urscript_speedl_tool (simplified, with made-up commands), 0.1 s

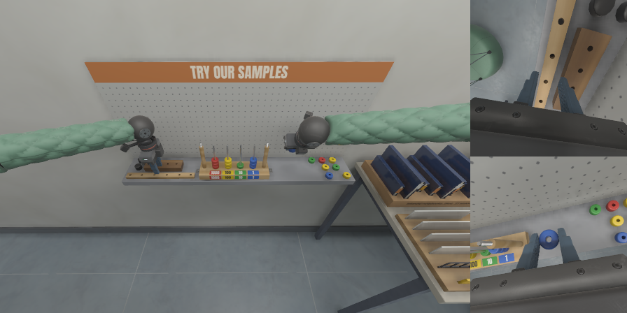R 233 513 578, 0 82 57, 100 0 0, 31. L -332 610 557, 0 100 0, 0 0 100, 34. Base. Head 0 44. Camera 670, 0 70 72, 100 0 0

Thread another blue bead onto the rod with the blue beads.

right: speedl(in_tool([0.090, -0.196, -0.079, 0.00, 0.00, 0.00]), a=5)
right: rq_move(199)
left: speedl(in_tool([0.000, 0.000, 0.000, 0.00, 0.00, 0.00]), a=5)
left: rq_move(176)
set_base([0.000, 0.000, 0.00])
set_head([0.00, 0.00])
